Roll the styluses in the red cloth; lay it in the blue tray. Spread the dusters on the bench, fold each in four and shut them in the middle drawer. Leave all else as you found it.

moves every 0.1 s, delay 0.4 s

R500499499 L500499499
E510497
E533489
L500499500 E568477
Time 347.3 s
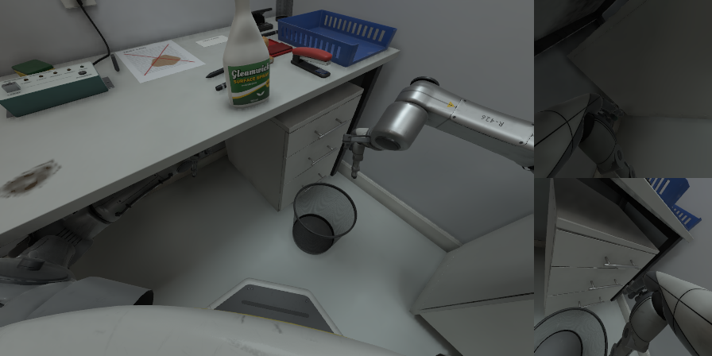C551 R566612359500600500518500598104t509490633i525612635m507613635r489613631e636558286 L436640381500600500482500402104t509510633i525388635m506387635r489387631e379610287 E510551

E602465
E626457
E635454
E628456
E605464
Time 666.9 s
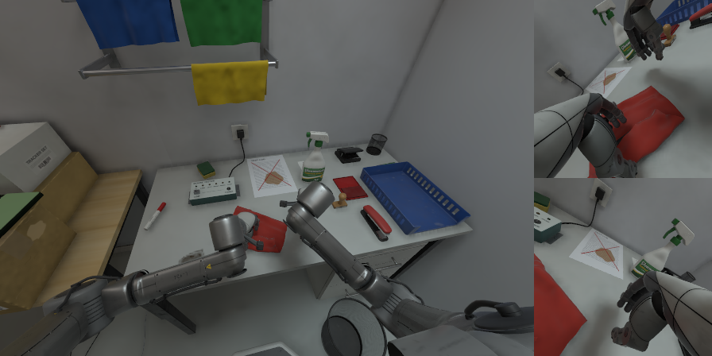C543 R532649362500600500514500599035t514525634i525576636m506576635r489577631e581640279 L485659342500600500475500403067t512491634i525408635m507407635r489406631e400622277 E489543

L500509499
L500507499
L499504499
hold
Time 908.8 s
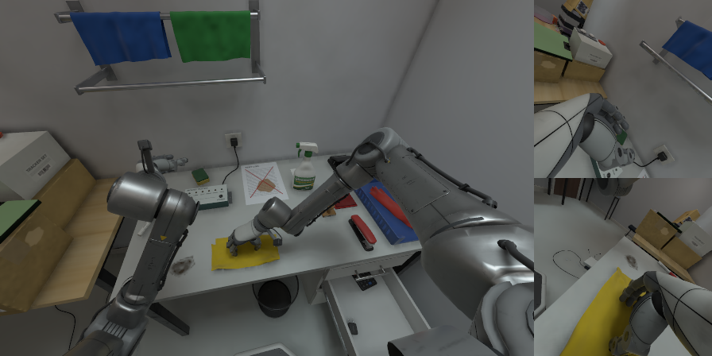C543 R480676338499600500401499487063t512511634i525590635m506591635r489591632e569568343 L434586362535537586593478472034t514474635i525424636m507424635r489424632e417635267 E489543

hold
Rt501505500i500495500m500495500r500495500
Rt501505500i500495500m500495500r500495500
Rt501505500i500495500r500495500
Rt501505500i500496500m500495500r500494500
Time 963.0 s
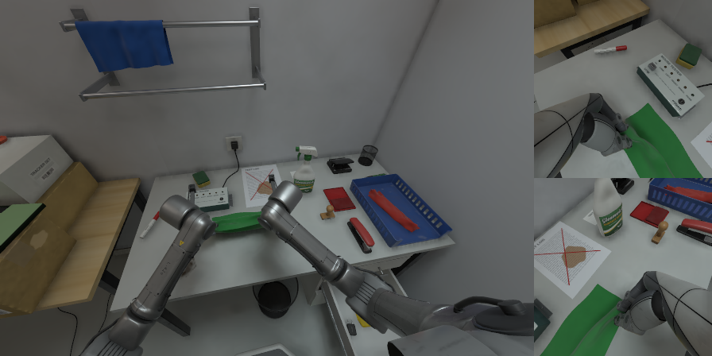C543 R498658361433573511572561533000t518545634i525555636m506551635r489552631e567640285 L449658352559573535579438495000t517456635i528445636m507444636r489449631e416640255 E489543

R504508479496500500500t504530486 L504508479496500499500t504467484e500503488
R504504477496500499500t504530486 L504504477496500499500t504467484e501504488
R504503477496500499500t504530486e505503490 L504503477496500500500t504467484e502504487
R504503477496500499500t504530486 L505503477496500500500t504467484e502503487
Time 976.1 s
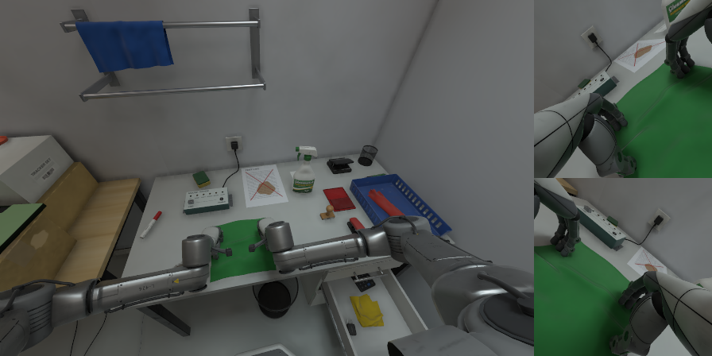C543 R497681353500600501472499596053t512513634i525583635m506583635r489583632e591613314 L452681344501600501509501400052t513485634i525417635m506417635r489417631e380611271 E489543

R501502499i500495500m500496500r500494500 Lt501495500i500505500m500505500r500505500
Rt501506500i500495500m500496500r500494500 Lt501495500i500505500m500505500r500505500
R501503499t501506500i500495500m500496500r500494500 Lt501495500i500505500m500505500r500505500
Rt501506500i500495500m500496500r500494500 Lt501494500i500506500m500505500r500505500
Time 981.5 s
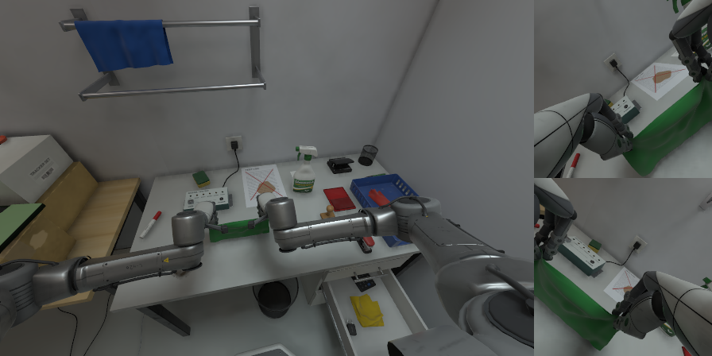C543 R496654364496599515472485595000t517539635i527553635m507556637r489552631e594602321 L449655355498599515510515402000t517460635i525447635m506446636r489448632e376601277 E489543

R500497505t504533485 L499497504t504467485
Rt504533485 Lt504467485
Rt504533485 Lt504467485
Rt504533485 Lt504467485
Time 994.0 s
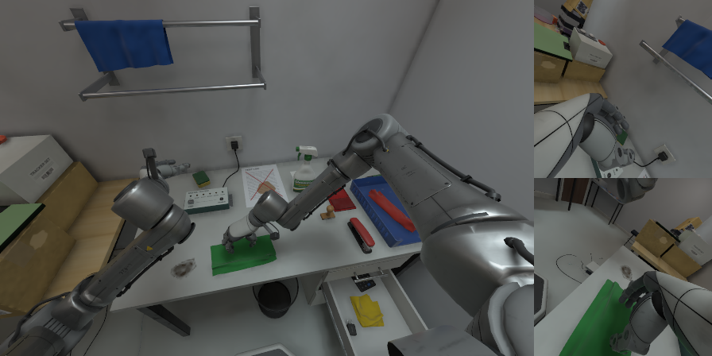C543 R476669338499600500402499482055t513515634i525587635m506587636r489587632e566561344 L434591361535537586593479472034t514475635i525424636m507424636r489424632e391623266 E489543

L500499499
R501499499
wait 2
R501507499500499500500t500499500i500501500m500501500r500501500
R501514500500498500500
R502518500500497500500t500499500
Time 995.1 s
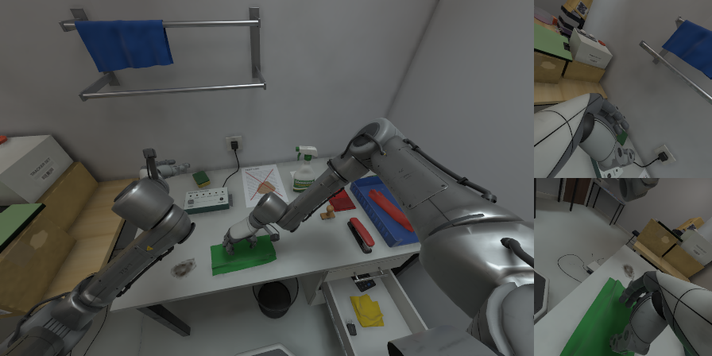C543 R476673338499600500402499480056t513515634i525588635m506587636r489588632e565563344 L434591362535537586594479472034t514475635i525424636m507424636r489424632e391623266 E489543

R501503499
hold
hold
hold
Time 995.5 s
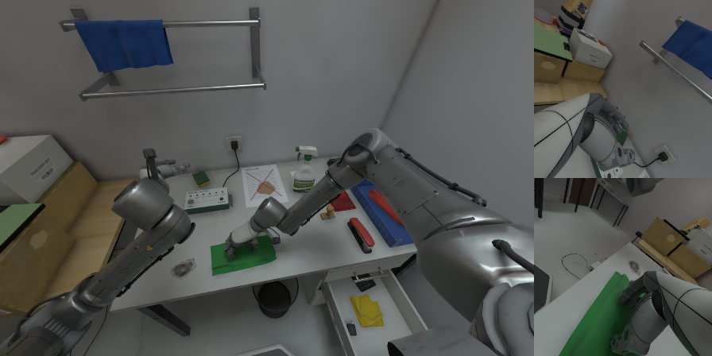C543 R477680338499600499403499476057t513514634i525588635m506587636r489588632e564569343 L434591362535538586594479472034t514475635i525424636m507424636r489424632e391623266 E489543

R500501499
R500502499
R500503499
R501503499
R501503499
Rm500501500
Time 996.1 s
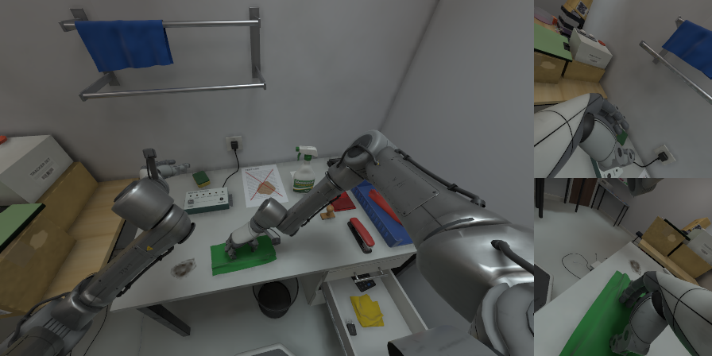C543 R477681338499600499403499476057t513514634i525588635m506587636r489588632e564570343 L434591362535537586594479472034t514475635i525424636m507424636r489424632e391623266 E489543

hold
hold
hold
Rt501504500i500496500m500497500r500496500
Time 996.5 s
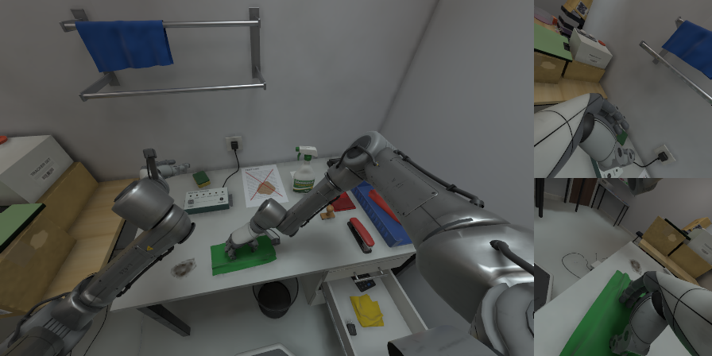C543 R477681338499600500403499476057t513514634i525588635m506587635r489588632e563571343 L434591362535537586594479472034t514475635i525424636m507424636r489424632e391623267 E489543

Rt501505500i500495500m500495500r500495500
R501502500i500495500r500495500
Ri500495500m500495500r500495500
Rt501505500i500495500m500495500r500495500
Ri500495500r500494500
Rt501505500i500495500m500495500r500494500
R500503499t501505500i500495500m500495500r500494500
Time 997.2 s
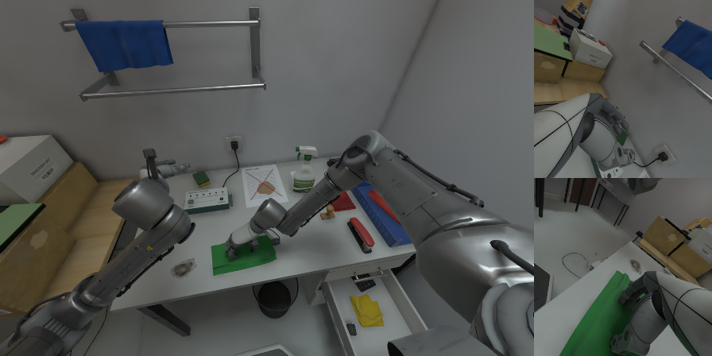C543 R477681338499600500403499476053t513515634i525584635m506584635r489583632e563570343 L434591362535537586594479472034t514475635i525424636m507424636r489424632e391623267 E489543

Rt501505500i500495500r500494500
Rt501506500i500495500m500495500r500494500
R501502499i500494500m500496500r500494500
Rt501506500i500494500m500495500r500494500
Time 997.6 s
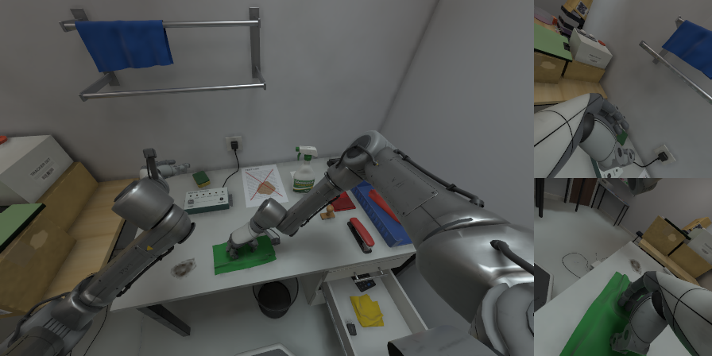C543 R477681338499600500403499476046t513517634i525579636m506579635r489576632e563570343 L434591362535537586594479472034t514475635i525424636m507424636r489424632e391623267 E489543

R501503499t501506500i500494500m500495500r500494500
Rt501506500i500494500m500495500r500494500
Rt501506500i500494500m500495500r500494500
Rt501507500i500494500m500495500r500494500
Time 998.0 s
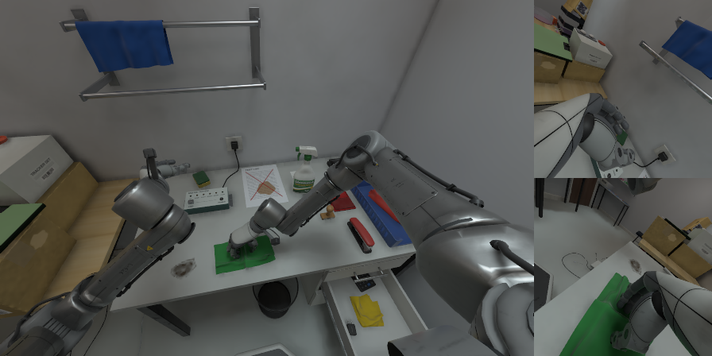C543 R477681338499600500403499476037t513520634i525573636m506573635r489569632e563570343 L434591362535537586594479472034t514475635i525424636m507424636r489424632e391623267 E489543

R501503499t501507500i500494500m500495500r500494500
Rt501507500i500493500m500495500r500494499
R501502499t501508500i500493500m500495500r500494499
Rt501508500i500493499m500495500
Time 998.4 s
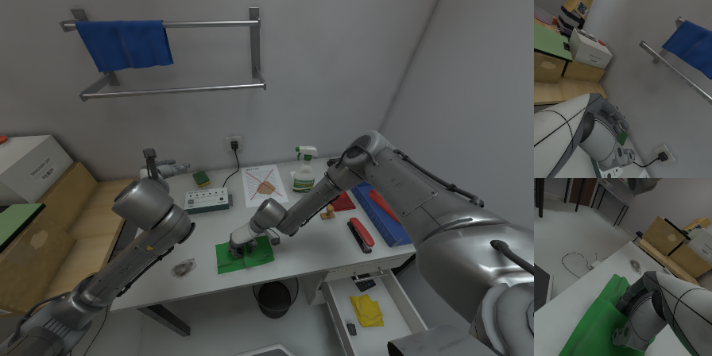C543 R477681338499600500403499476027t514523634i525566636m506567635r489561632e563570343 L434591362535537586594479472034t514475635i525424636m507424636r489424632e391623267 E489543

R501503499t501508500i500493499m500495500
Rt501508500i499494499m500495500
Rt501503499m500495500
Rm500494500
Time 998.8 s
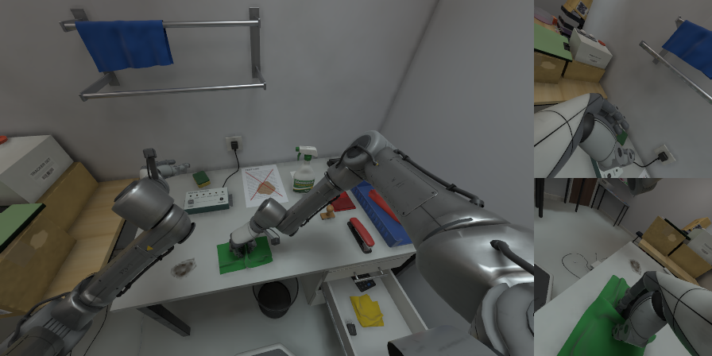C543 R477681338499600500403499476014t515530635i525559636m506561635r489554631e563570343 L434591362535537586594479472034t514475635i525424636m507424636r489424632e391623267 E489543

R501503499t501510498i500498499m500498499
Rt502515497i499497499m500498498
Rt502519496i499495498m500498498
Rt502518495
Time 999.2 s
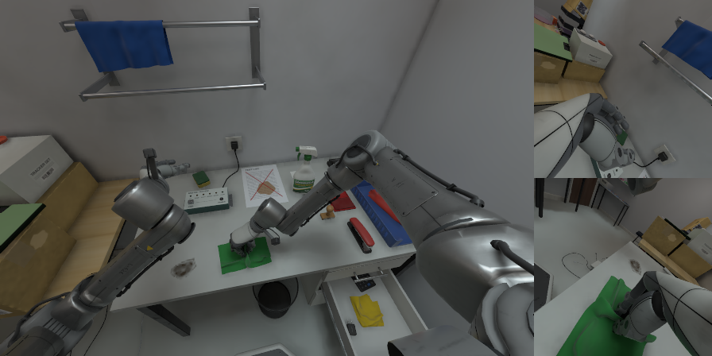C543 R477681338499600500403499476004t516534635i525552635m507556636r489552631e563570343 L434591362535537586594479472034t514475635i525424636m507424636r489424632e391623267 E489543

Rt502516495
Rt502516495m499496498
R501502499t502516495
Rt502516495
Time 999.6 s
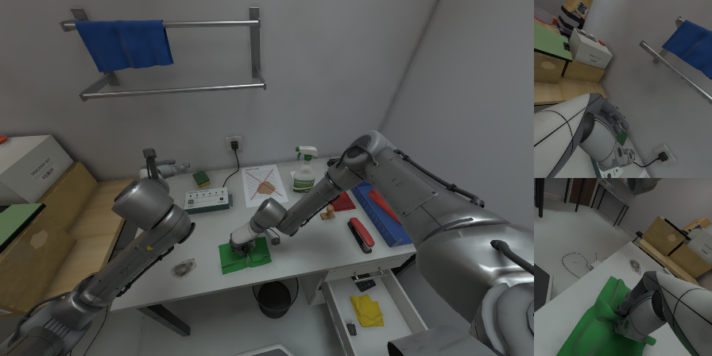C543 R477681338499600500403499476001t516536635i525552635m507555635r489552631e563570343 L434591362535537586594479472034t514475635i525424636m507424636r489424632e391623267 E489543

R501502499t502516495
Rt502516495
Rt502516495
R501499499t502516495
R501494499t502516495
R501489499t502515495
R501486499t502515496
R501485499t502515496 L501499498
R501485499t502515496i497492497 Le498498500
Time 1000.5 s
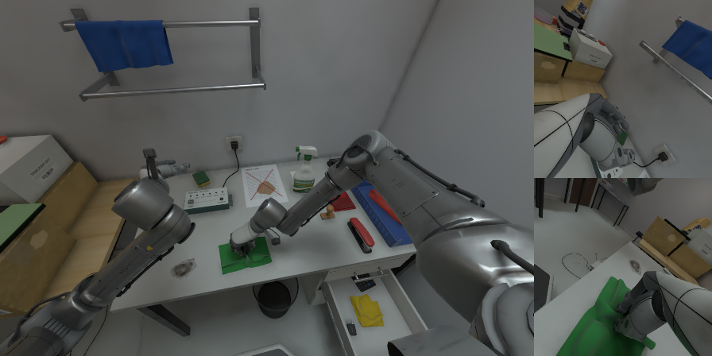C543 R477681338499600499403499476000t516537635i526552635m506555635r489552631e563570343 L434591362535537586594479472034t514475635i525424636m507424636r489424632e391623267 E489543

R500485499t502515495
R500485499t502515495
R501484499t502515495
R503482499t502515496
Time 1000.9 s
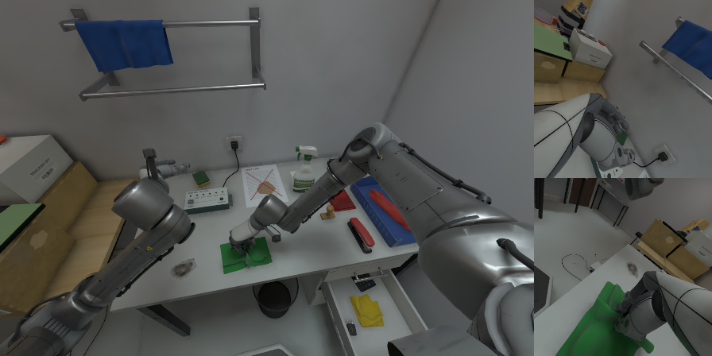C543 R477675338499600500403499477000t516538635i526553635m506555635r489552631e564566343 L434591361535537586594479472034t514475635i525424636m507424636r489424632e391623266 E489543

R504479499t502515496
R505479499t502515496
R504478499t502515495
R504479499t502515495
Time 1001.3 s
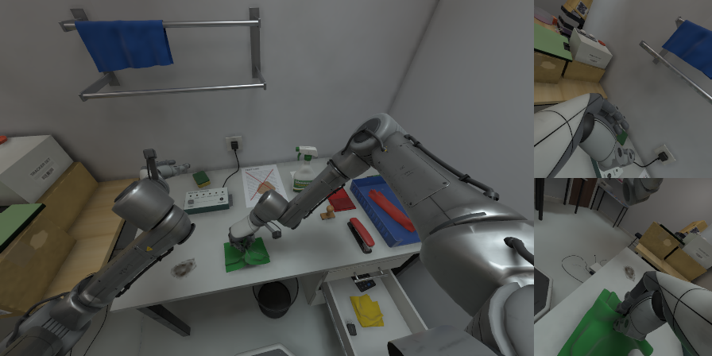C543 R478669338499600500403499476000t516537635i525553635m506555635r489552631e565560344 L434592361535537586594479472034t514475635i525424636m507424636r489424632e391623266 E489543

R504479499t502515495
R504479499t502515495
R504478499t502515495
R504478498t502515495
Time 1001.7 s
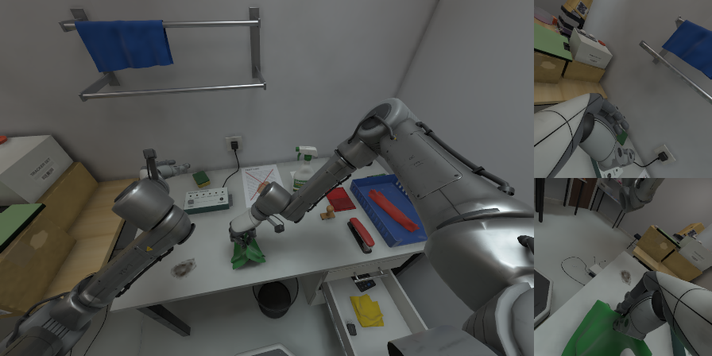C543 R479661338498600500403498477000t516538635i525553635m506555635r489552631e567552345 L434591361535537586594479472034t514475635i525424636m507424636r489424632e391623266 E489543

R504483499t502515495
R502491499t502515496
Rt502515496
Rt502515495
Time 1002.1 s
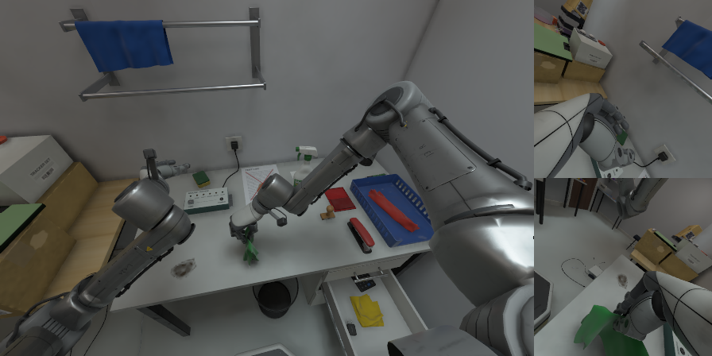C543 R481652338498600500403498476000t516537635i525553635m506555635r489552631e569544344 L434591361535537586594479472034t514475635i525424636m507424636r489424632e391623266 E489543

Rt502515495
Rt502515495
Rt502515495
Rt502515495
